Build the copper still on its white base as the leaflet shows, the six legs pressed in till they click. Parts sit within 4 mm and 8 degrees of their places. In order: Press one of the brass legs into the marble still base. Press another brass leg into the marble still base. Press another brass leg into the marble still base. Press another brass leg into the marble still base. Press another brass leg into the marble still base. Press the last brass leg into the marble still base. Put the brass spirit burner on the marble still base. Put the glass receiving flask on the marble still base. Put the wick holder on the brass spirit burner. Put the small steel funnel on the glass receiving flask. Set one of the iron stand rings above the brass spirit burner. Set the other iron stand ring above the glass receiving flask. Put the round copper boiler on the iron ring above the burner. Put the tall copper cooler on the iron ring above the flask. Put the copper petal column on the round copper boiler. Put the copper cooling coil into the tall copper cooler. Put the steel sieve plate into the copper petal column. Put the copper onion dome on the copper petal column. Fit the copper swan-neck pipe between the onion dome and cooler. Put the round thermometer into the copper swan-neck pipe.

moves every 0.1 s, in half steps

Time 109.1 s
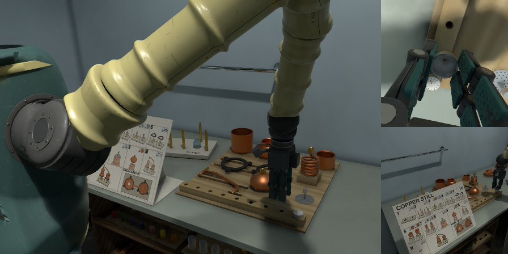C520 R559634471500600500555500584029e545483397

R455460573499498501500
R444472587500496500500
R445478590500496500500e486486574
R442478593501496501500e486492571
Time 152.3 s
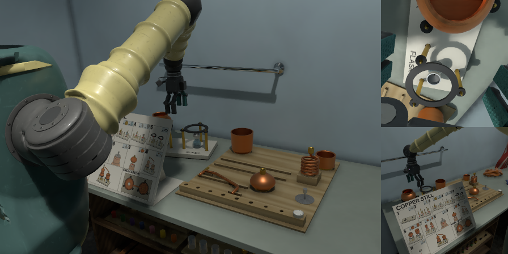C520 R479610614500600500537500593112e493501506

R602522474500508500500
R602524474499510499500
R602524474499510499500
R602524474500508500500
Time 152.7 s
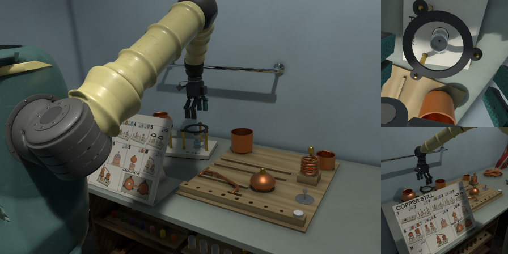C520 R502615608500600500543500590112e504504501

R602522474500508500500e554522474
R602524474500508500500
R602524474500508500500
R599524474500510497500
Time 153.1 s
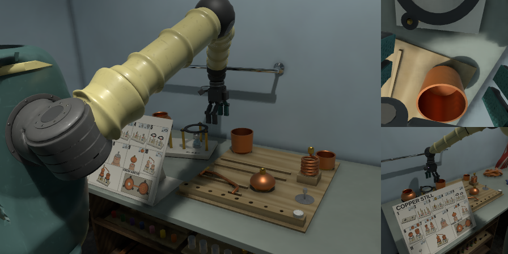C520 R525621602499600500549500587112e515509495

R599524474500510497500
R595526476500508500500
R588530478500508500500
R562538483e528536490
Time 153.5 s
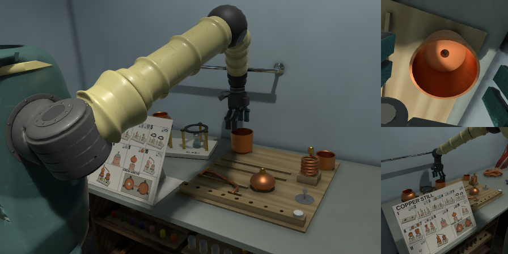C520 R545627597499600500554500584112e523516492

R535538491
R513526498501502499500
R503508500
hold
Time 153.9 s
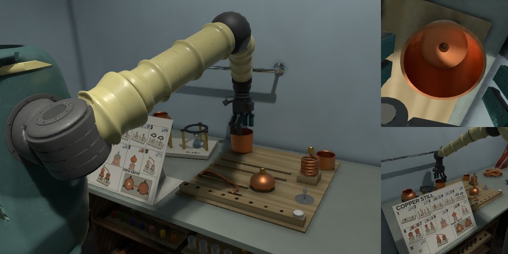C520 R548632597500600500555500584112e526520491

hold
R500512500
R499524499499500499500
R497526500
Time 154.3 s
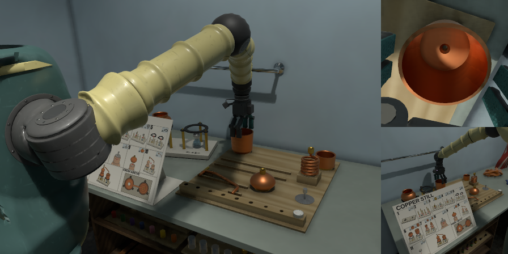C520 R548635596500600500555500584112e525521492

R499518501
R499508499
R499502499
hold
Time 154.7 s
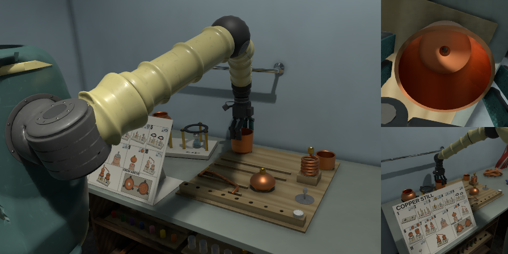C520 R548637596500600500555500583112e525523492

R499500501500500500460
R500498500500500500460
R500498500500500500460
R500502500500500500490
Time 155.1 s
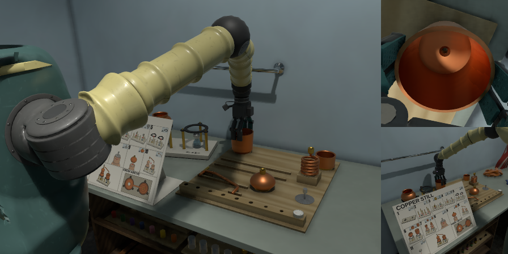C520 R548637596500600500555500583096e525523493

R499500501500500500490
R499500499500500500490
hold
R500500500
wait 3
R494474500500498500500
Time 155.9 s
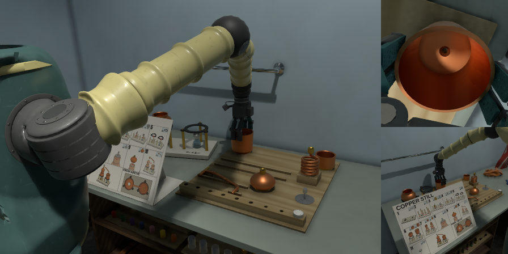C520 R548637596500600500555500583096e525523493

R486446503
R465422509500494500500
R444416511500492500500
R433414514500490500500e477444493
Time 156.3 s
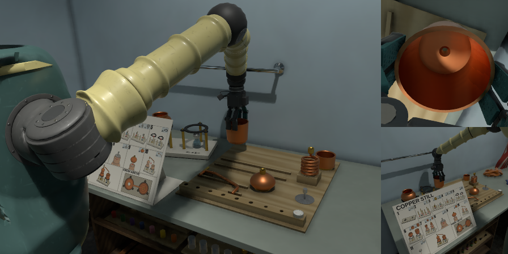C520 R541623598500600500552500586096e522513491

R427418515500488500500
R426424516499488501500
R420432516499488501500
R410452518500486500500
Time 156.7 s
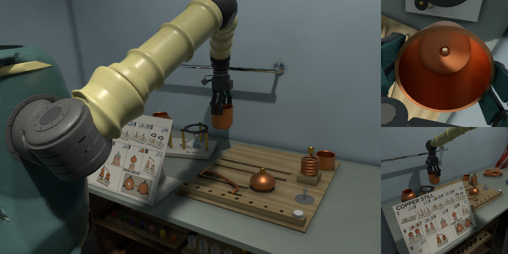C520 R524607601500600500544500590096e516502491

R400472520500486500500
R400492520500486500500e466490523
R406504520500486500500
R431520513500488503500
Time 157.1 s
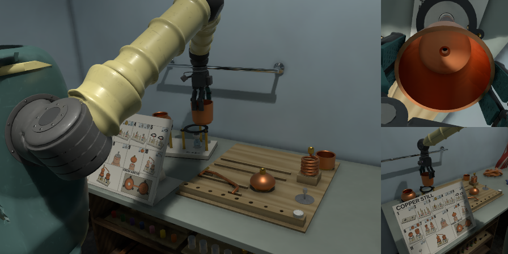C520 R503604605501600500534500594096e507498495

R459528509
R483520504500498500500
hold
hold
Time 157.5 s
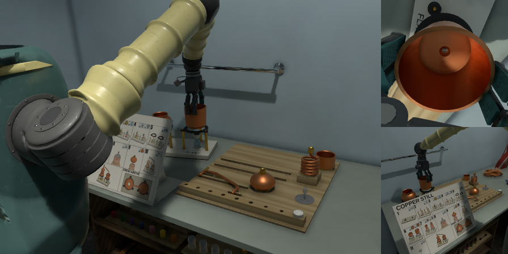C520 R497608607500600500531500595096e505500498

hold
hold
hold
R500500500
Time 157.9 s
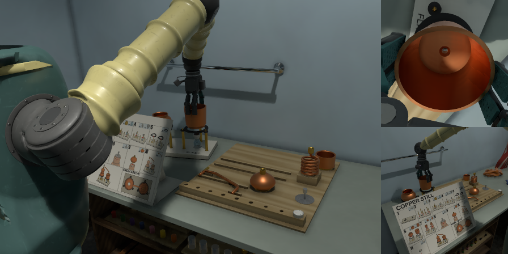C520 R497608607500600500531500595096e505500498

hold
hold
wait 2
R499500499
R500504497
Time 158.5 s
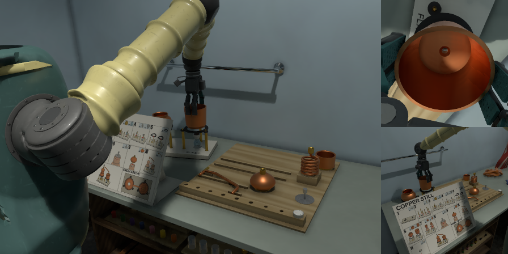C520 R498609607500600500531500595096e505500498

R500506497
R499508499
R499508499
R499508499
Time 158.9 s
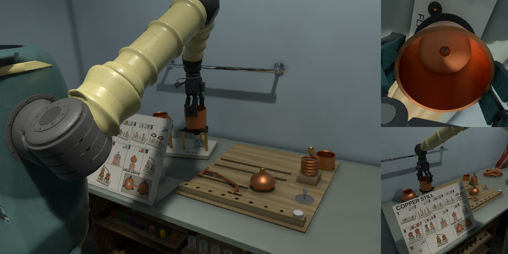C520 R497611606500600500531500595096e505501498

R500508500
R500508500
R500508500
R500506500
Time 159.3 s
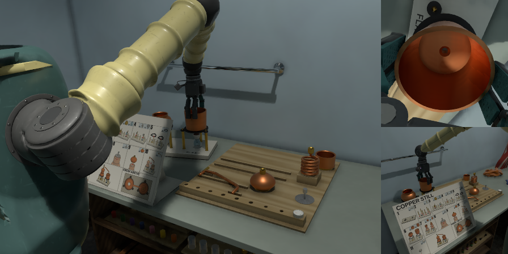C520 R498613606500600500531500595096e505502499

hold
hold
R500502500501500501515
hold
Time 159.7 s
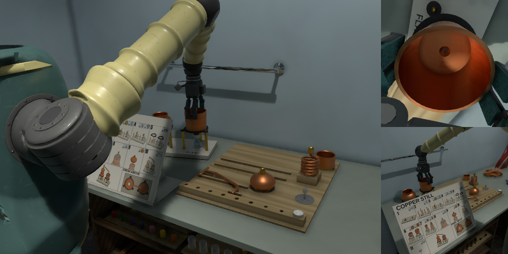C520 R498613606500600500531500595103e506502499

hold
hold
hold
hold
R500474500
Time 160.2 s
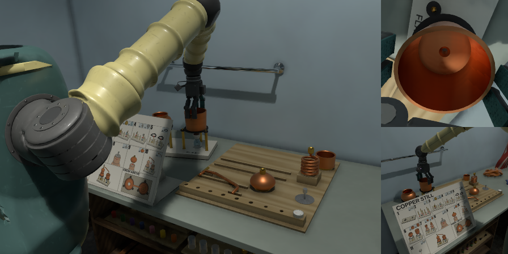C520 R498614606500600500531500595111e506502499

R506448497500500500479
R522444488
R543458477499502501500
R572478468499504501500
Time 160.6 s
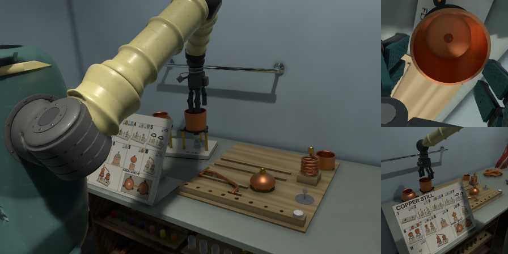C520 R502603604500600500531500595090e508497494

R592496459500506500500e549496458
R596512455500506500500e553506459
R593518455499506499500e551512462
R593526455499506499500e548516465
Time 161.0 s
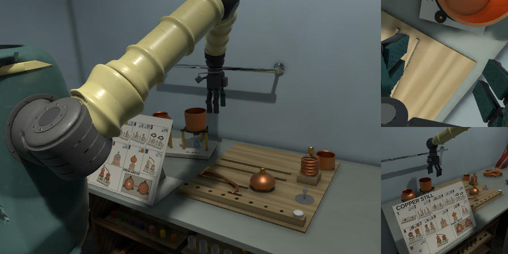C520 R523605595500600500535500594090e519497485

R594530456500506500500
R596530455500506500500
R594528456500506500500
R591528456500506500500
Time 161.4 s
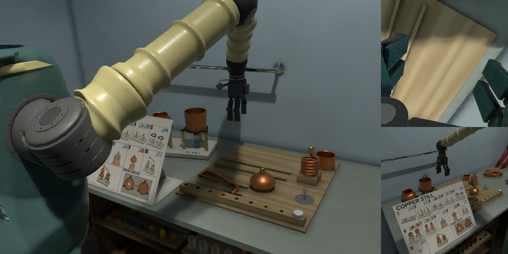C520 R541610586499600500539500592090e529502477

R591528456499506499500
R594528456499506499500e540530468
R594530456500506500500
R594530456501506499500
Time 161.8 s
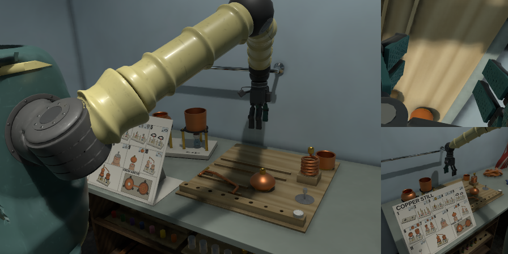C520 R565618575499600500544501590090e537508470

R591528456501506499500
R591528456499506499500
R594528456499506499500
R594530456500506500500
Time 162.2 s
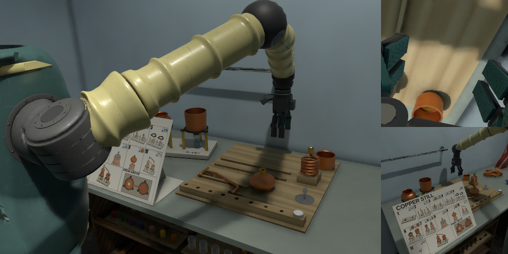C520 R585624566499600499548501588090e544515465

R594528456501506499500e531544475
R591528456500506497500
R591528456500506497500
R590530458500506500500
